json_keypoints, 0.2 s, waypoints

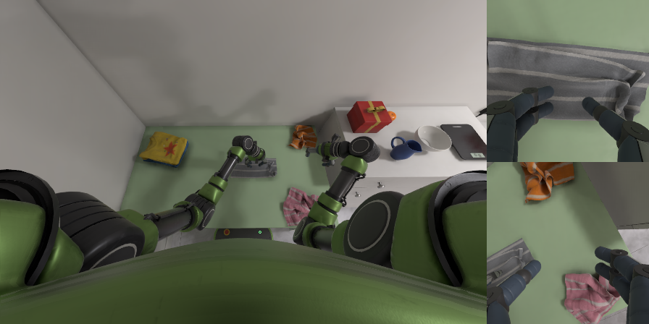R 446 -350 993, 21 -2 -98, -42 -90 -7, 69, tips 0 -44 146, 12 42 147, -12 43 147. L 488 -68 833, 0 0 -100, -3 -100 0, 36, tips 0 27 146, 12 -26 146, -12 -25 146. Base. Head 0 64. Camera 95 -1 1683, 43 0 -90, 0 -100 0
{"right": {"points": [421.4, -347.1, 1110.4, 464.9, -309.5, 996.0, 427.3, -389.9, 990.0], "thumb": [0.0, -43.6, 145.6], "index": [11.5, 42.4, 146.7], "middle": [-11.5, 42.6, 146.9]}, "left": {"points": [487.6, -68.0, 953.2, 487.0, -95.8, 833.2, 488.5, -40.1, 833.2], "thumb": [0.0, 27.2, 145.7], "index": [11.5, -25.9, 146.3], "middle": [-11.5, -25.4, 146.2]}, "base": [0.0, 0.0, 0.000], "head": [0.002, 1.121]}

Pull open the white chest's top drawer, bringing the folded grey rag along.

{"right": {"points": [421.5, -347.1, 1110.4, 465.1, -309.2, 996.0, 427.2, -390.2, 989.9], "thumb": [0.0, -43.9, 145.6], "index": [11.5, 42.8, 146.7], "middle": [-11.5, 43.0, 146.9]}, "left": {"points": [491.1, -64.8, 938.0, 490.6, -92.5, 818.0, 492.0, -37.0, 818.0], "thumb": [0.0, 27.2, 145.6], "index": [11.5, -26.5, 146.3], "middle": [-11.5, -25.5, 146.1]}, "base": [0.2, 0.0, 0.000]}
